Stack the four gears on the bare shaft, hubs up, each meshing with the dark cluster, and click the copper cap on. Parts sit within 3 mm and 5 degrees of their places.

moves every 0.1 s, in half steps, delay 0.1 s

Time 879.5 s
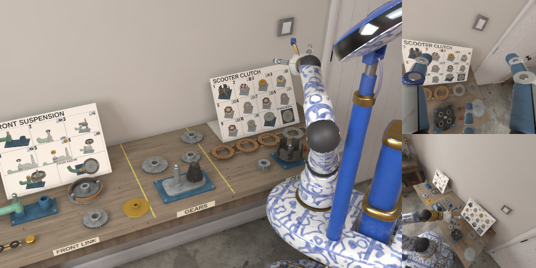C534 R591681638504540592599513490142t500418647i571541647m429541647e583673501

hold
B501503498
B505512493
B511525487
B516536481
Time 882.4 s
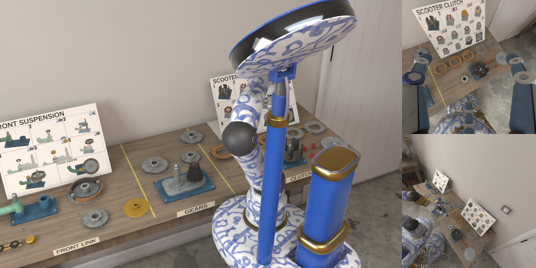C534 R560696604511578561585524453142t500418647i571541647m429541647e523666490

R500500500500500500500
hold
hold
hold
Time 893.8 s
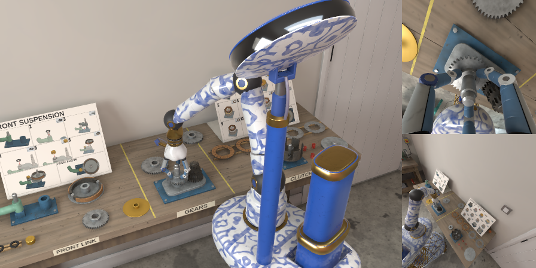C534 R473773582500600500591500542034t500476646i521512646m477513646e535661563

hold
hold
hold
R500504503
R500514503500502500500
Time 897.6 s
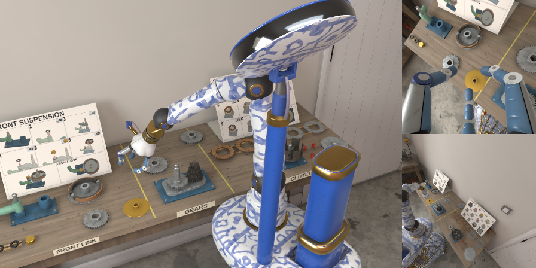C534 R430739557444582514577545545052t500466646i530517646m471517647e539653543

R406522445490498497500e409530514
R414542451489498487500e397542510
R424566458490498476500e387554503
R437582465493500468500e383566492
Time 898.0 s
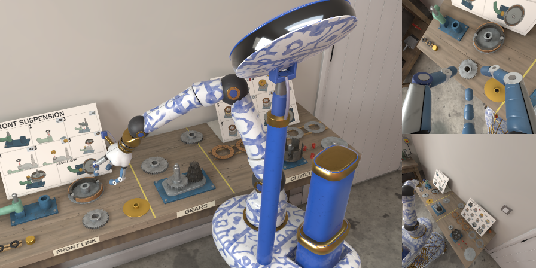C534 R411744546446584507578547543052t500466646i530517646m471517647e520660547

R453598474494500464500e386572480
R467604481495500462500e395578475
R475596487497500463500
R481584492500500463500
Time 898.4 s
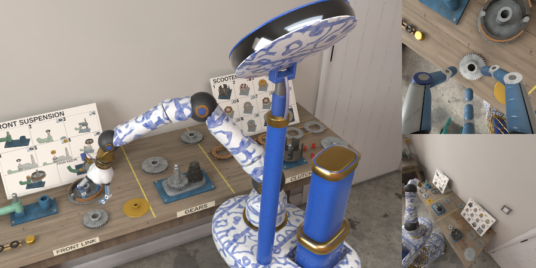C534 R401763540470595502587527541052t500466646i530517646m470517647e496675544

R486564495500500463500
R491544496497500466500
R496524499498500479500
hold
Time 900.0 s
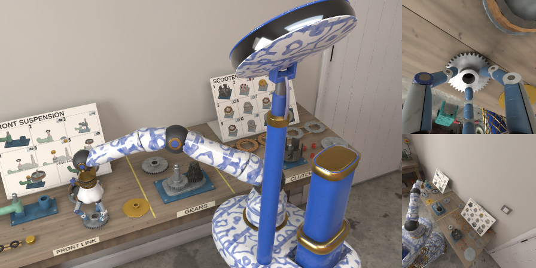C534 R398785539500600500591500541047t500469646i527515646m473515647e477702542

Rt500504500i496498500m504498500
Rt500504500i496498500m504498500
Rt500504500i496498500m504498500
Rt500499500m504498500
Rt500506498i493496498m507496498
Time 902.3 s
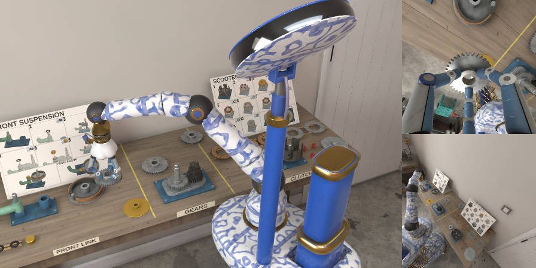C534 R416742550500600500591500540034t500475645i521513645m478513645e498674546

R597484554
R595500556
R595508556
R595516556
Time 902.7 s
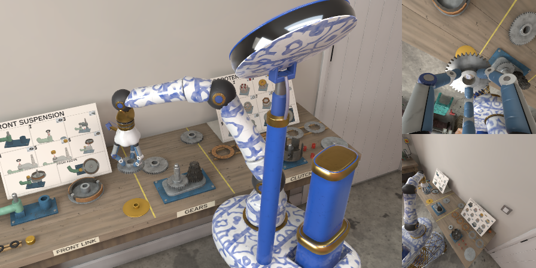C534 R435738561500600500592500540034t500475645i521513645m478512645e515662547

R595520553
R592526551
R587532550
R578532546501502498500
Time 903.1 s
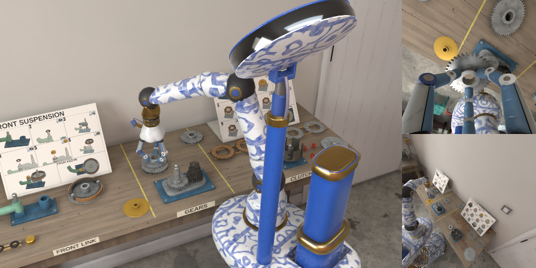C534 R456743572499600500592500540034t500475645i521513645m478512645e529656545

R568528539
R553520528
R538512522i466478475m535480475
R519506511
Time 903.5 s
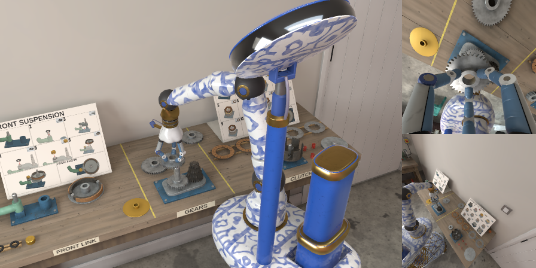C534 R470750581500600500592500539034t500475645i521513645m478512645e535654544

hold
hold
R500496500
R502498501
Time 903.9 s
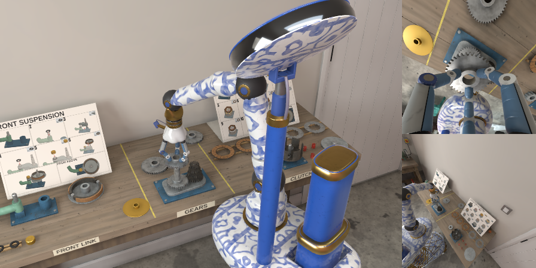C534 R473751582500600500592500539034t500475645i521512645m478513645e536654544

R502504501
R502512501500498500500
R500516500
R500518500
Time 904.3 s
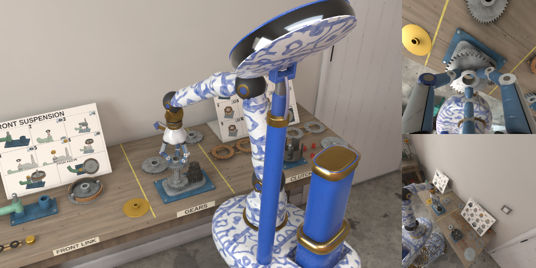C534 R473753583500600500592500540034t500475645i521512645m478513645e535654544

R500518500
R500520500
R501522498
R501526498
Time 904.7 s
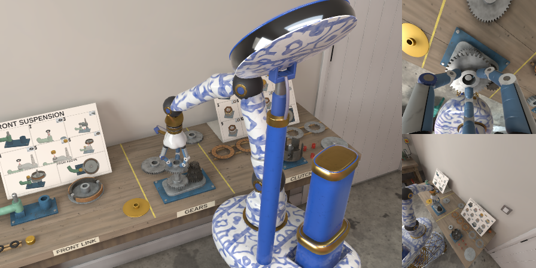C534 R473758582500600500592500540034t500475645i521512645m478513645e534655546

R502530501
R502532501
R502532501
R499526502
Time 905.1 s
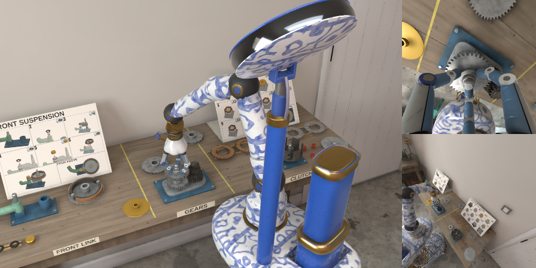C534 R473766582500600500592500540034t500475645i521512645m478513645e531656548

R500514500
hold
hold
R502496501
R502498501
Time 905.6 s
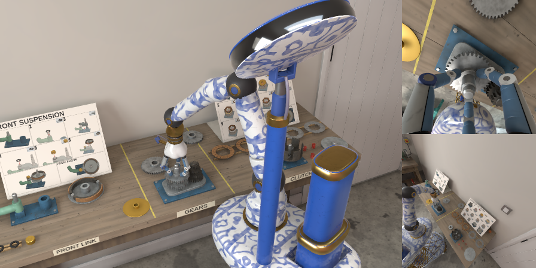C534 R473769582500600500592500540034t500475645i521512645m478512645e529657550

R502504501
R500512500500498500500
R500516500
R500516500
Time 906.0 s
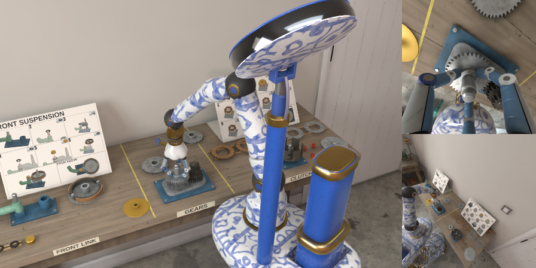C534 R473771582500600500591500541034t500475645i521512645m478512645e529658550

R502508501
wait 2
Rt500515494i481488490m519489490
R499498502t500499500i499500500m501500500
Ri501500500m499500500
Rt500499500i501501500m499501500
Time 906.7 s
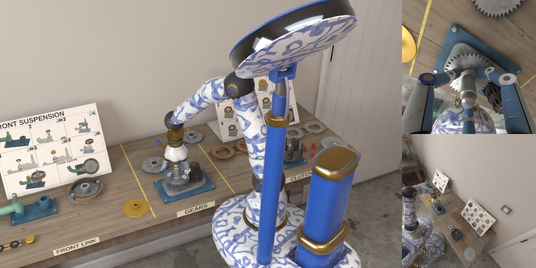C534 R473772582500600500591500541036t500474646i522512646m477513646e528658551

Rt500499500i501500500m499501500
Rt500498500i502501500m499501500
Rt500494500i506503500m496503500
Rm495503500
Rm495503500
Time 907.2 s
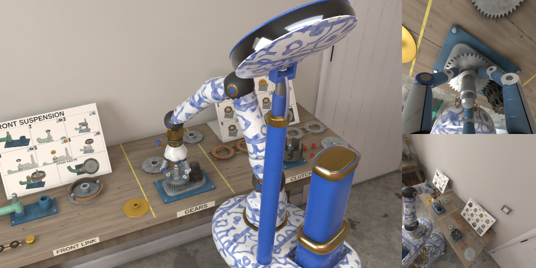C534 R473772583500600500591500541045t500469646i526515646m473515646e528658551

R501496498m497502501
R501480498m498502501
R500458500t500500501m500500501
R502434501
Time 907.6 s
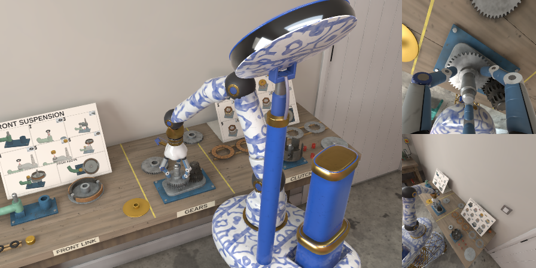C534 R473770582500600500591500541052t500466646i529517646m469518647e529658550

R502418504502500501500m501499500
R506418526509500511500
R510432551518500523500
R516464578525500527500
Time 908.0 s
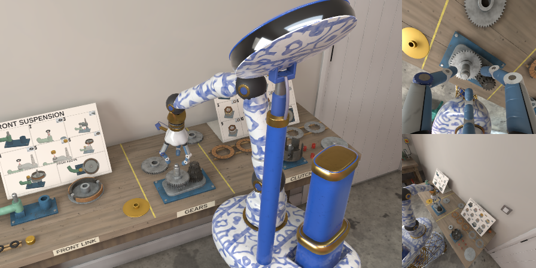C534 R473753586494600505591504541052t500466647i529517646m470517647e536654544

R518496592526500526500
R518512602529500525500
R518516602531502525500
R518516602534502522500
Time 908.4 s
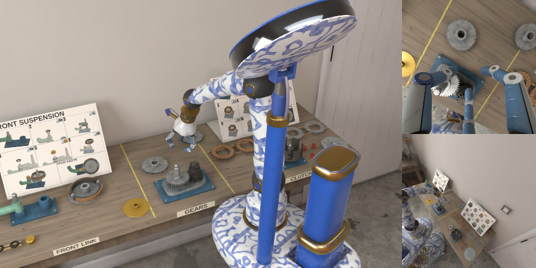C534 R476752607475594524589513543052t500466647i529517646m470517647e542653541

R517516600534502517500
R517516600530504509500
R516516602525504503500
R515518604513504492500e476522564
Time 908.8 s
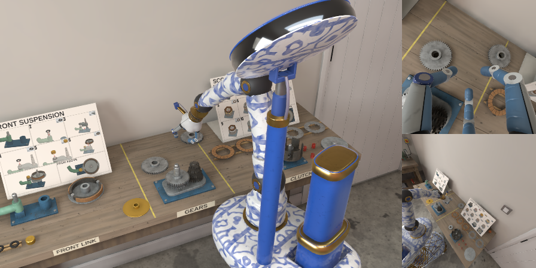C534 R479755629467583544589513544052t500466647i529517646m470517647e541654547

R515518604500504486500e475530573
R516522605487504481500
R514530601476502478500
R512544597471502479500
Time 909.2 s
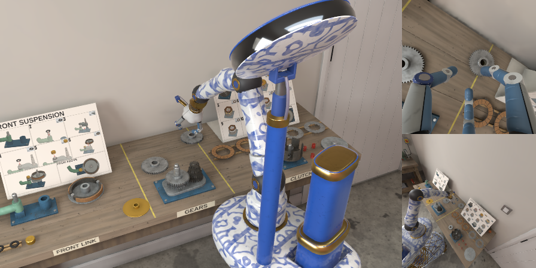C534 R483759651477588541591504542052t500466647i529517646m470517647e535661563

R511554589470500481500
R508560572468500482500
R507560556468500482500
R504550540467500484500
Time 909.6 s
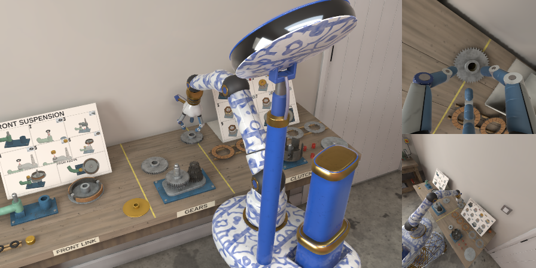C534 R485771667491598518591501541052t500466647i529517646m470517647e528679586

R501534523469502485500
R500518510483502490500
R500504503495500497500
hold
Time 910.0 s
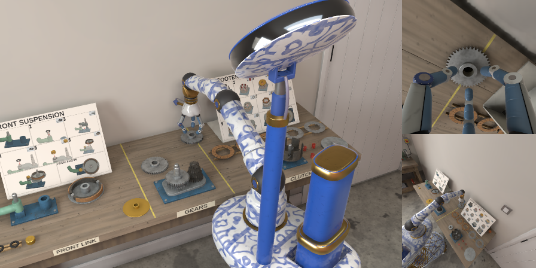C534 R486778671501600500591500540052t500466647i529517646m470517647e522701599

hold
hold
hold
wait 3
R497510500
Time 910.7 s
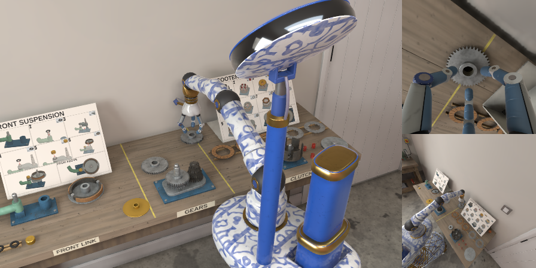C534 R486778671500600500591500541052t500466647i529517646m470517647e522701600

R494522501
R496528499
R498526499t500504500i498499501m503499500
R500522500t500506500i497498501m505497500
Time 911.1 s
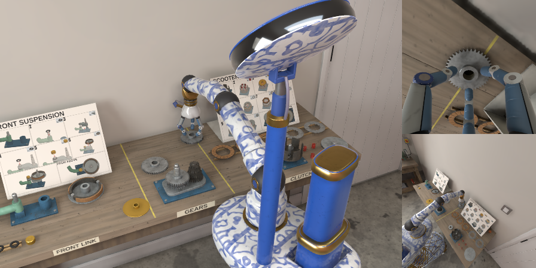C534 R485782671500600500591500541052t500466647i529517646m470517647e521703600

R500518500t500506500i496498501
Rt500506500i495497500m505497500
Rt500506500i495497500m505497500
Rt500501500i495497500
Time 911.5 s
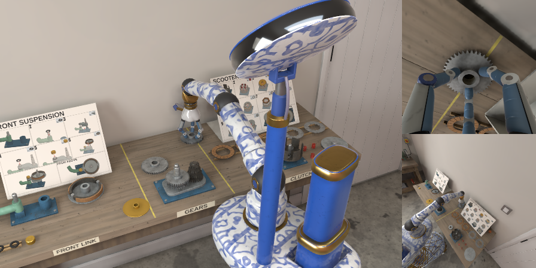C534 R485785671500600500591500541041t500473647i525515647m474515647e521704600

Rt500503499i498499499m502499499
Rt500514494i483491492m517490492
Rt500526487i470483481m530483482
Rt500533481i462478472m538478473
Rt500531482i463479473
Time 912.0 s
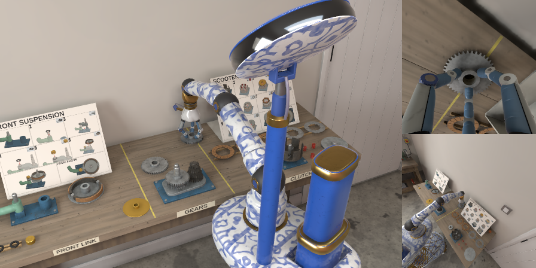C534 R485785671500600500591500541036t500476646i522513646m476513646e521704600

hold
R502496501t500530483
R502492501m537479474
R500480500
R501466498
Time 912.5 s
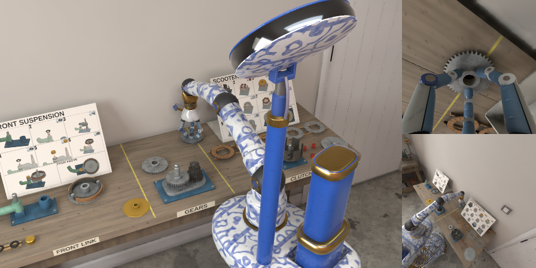C534 R485785671501600500591499541034t500477646i522512646m476513646e521704600

R500448497
R499430492
R496416475i463482473m538478473
R494410457
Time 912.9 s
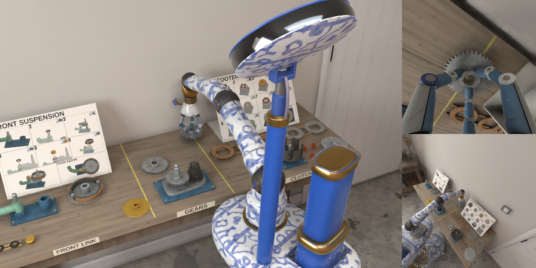C534 R485776670500600500591500541034t500477646i522511646m477514646e522700599

R492414443
R490418434
R489430423t500529484i462483474
R488444413e519430440
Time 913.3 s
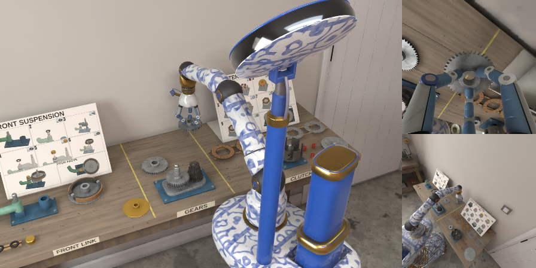C534 R483758659500600501591500541034t500477646i522511646m477514646e523684589

R487462405
R485476401
R483488400
R484494398
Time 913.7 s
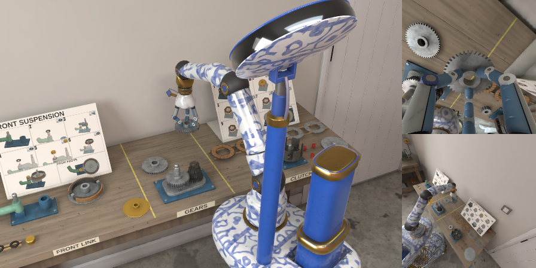C534 R480750640500600501591500541034t500478646i522512646m476514646e527670575

R486498399
R484498398t500528484i462483473
R484498395
R484498398
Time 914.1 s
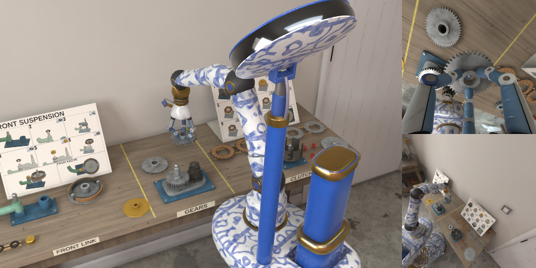C534 R477750618500600501591500541034t500478646i522512646m476514646e530661561

R486500399
R485498401
R486498409
R490498421
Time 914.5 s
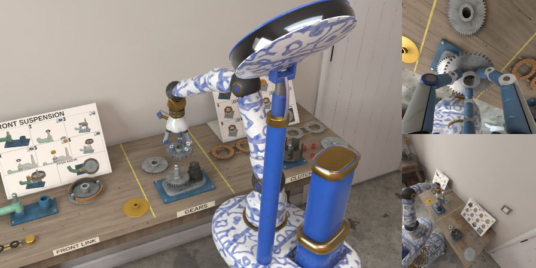C534 R474751597500600501591499541034t500478646i521513646m476514646e533656550

R491498440
R494496457
R498496479
hold
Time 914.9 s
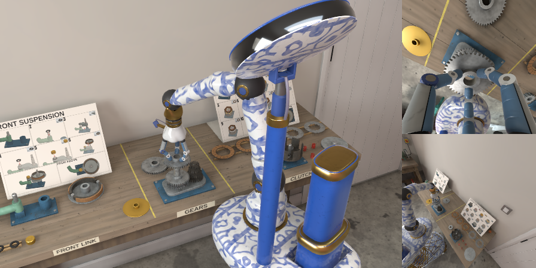C534 R472751583500600501591499540034t500478646i521513646m476514646e535654544

R500496500
hold
R500496500
R500504500500496500500
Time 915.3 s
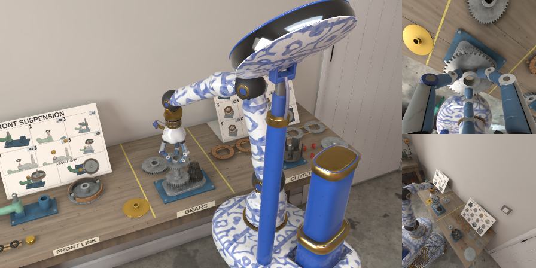C534 R472751582500600500591499540034t500478646i521513646m476514646e535654544

R500510500
R500514500500496500500t500527485i462483473m539479472
R500516500
R500518500
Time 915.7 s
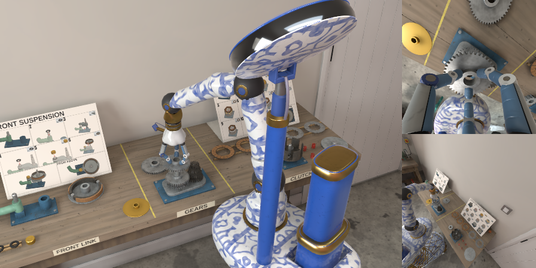C534 R472755582500600500590499543034t500478646i521513646m476514646e534655545

R500520500
R501520498
R500522500
R500522500
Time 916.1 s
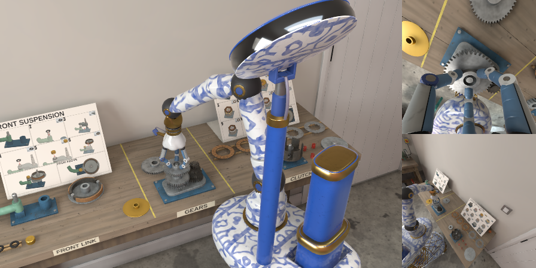C534 R472760582500600500590499543034t500478646i521513646m475514646e533656546

R502522501
R502518501
R500516500t499527485m540480472
R500514500
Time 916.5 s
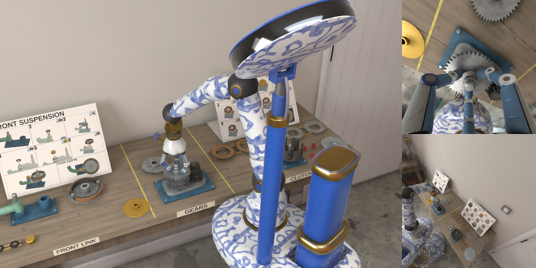C534 R472765582500600500590499543034t500478646i521513646m475514646e530657548

R500514500
hold
R502500501
hold
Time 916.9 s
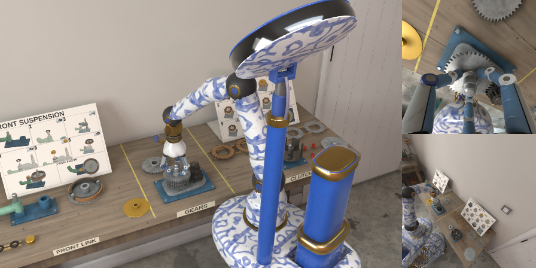C534 R472767582501600500590499543034t500478646i521513646m476514646e529657549

hold
Rt500514494i479491489m523489489
Rt500501500i499500500m501500500
R500498500t500499500i501500500m499500500
Rt500499499i501501500m499501500
Rt500499499i501501500m499501500
Rt500498500i501501500m499501500
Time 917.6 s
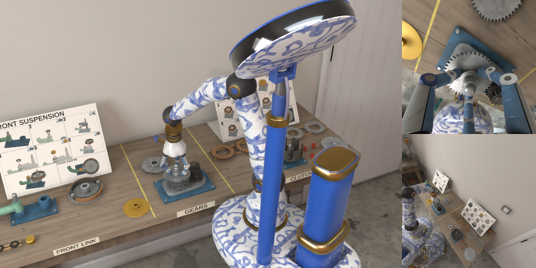C534 R472767582501600500590499543040t500475646i524514646m473515647e529657549

Rt500492500i506503500m495503500
Rt500492501i505503500m494504500
Ri504502500m496503500
R500496500
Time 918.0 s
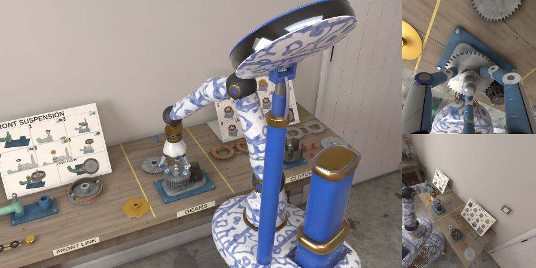C534 R472767582500600500590499543051t500468646i528517647m469518647e529657549

R500480500
R501460498500500503500m501499500
R503436500508500513500m502498500
R502418501517500524500
